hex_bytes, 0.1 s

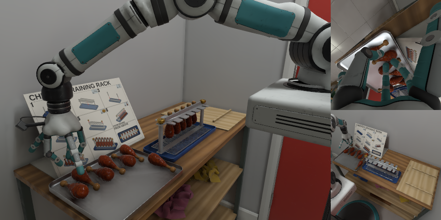R -289 355 623, 1 100 0, 53 0 85, 25, tips 0 -21 147, 112 -36 130, 12 17 147, -11 16 146, -113 -37 129. Base. Camera 1234, 1 30 95, 100 -2 0

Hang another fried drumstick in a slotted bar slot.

8017E68717FF80782FD82800800800800800800800800800800800800800800800800800800
